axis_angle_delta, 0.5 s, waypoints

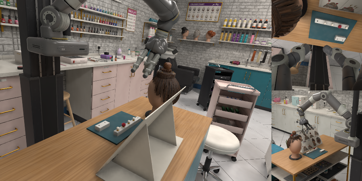R 587 150 296, -21 -2 -98, 14 -99 -1, 31, tips 0 -28 176, 30 125 157, 0 26 178, -30 125 157. Base. Camera 963 -597 454, -48 82 -30, 84 53 11

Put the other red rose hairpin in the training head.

position: -1.5 -8.3 -9.4; rotation: 0.00 -0.01 -1.00 36.5; gripper: 3.1; thumb: 0.0 0.0 0.0; index: 0.0 -0.1 0.1; middle: 0.0 0.0 0.0; ring: 0.0 -0.1 0.0
base: 0.0 0.0 0.0
